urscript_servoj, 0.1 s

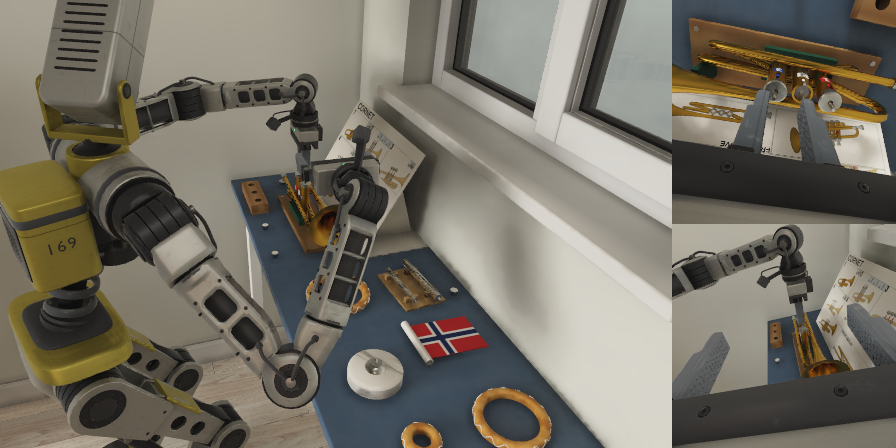R joints 19 47 18 123 -66 67 -29, 397 -206 348, 42 91 -7, 91 -42 2, 110. L joints 92 15 -82 60 -91 99 -159, 555 93 167, -2 0 -100, 40 92 -1, 28. Torso joints 331. Base. Camera -200 -924 763, 56 65 -52, 77 -64 2
servoj([0.3265, 0.8260, 0.3097, 2.1457, -1.1489, 1.1714, -0.5074]) # right
rq_move(0) # right
servoj([1.6045, 0.2614, -1.4386, 1.0406, -1.5962, 1.7215, -2.7705]) # left
rq_move(191) # left
set_torso([0.331])
set_base([0.000, 0.000, 0.0000])

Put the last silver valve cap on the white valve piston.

servoj([1.6024, 0.2774, -1.4111, 0.9847, -1.5556, 1.7408, -2.5206]) # left
set_base([0.000, 0.000, -0.0002])
